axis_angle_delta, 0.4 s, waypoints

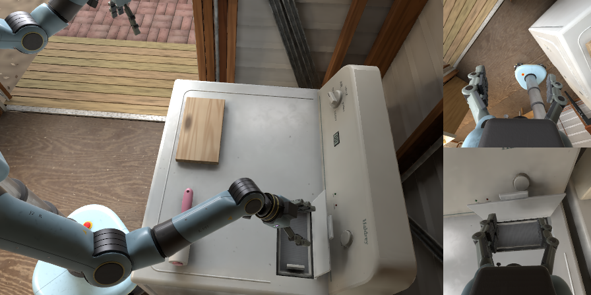R 594 -639 108, 51 -52 -69, -75 -66 -6, 74. L 614 241 189, 0 0 -100, 0 -100 0, 104. Camera 244 -720 977, 33 40 -86, 77 -64 0

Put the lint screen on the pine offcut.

right position: -2.2 2.2 -2.9; rotation: -0.28 0.76 0.59 4.6
left position: -0.1 0.0 0.0; rotation: 0.30 -0.94 -0.16 0.1
